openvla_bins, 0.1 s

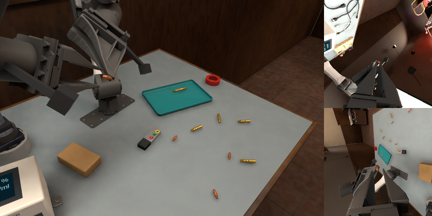R -112 -51 396, 52 0 85, -26 95 16, 26. L -94 -62 437, -3 71 -70, 68 -50 -54, 6. Camera 527, 5 -78 -62

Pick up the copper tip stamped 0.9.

128 128 128 128 128 128 87 128 128 128 128 128 128 6
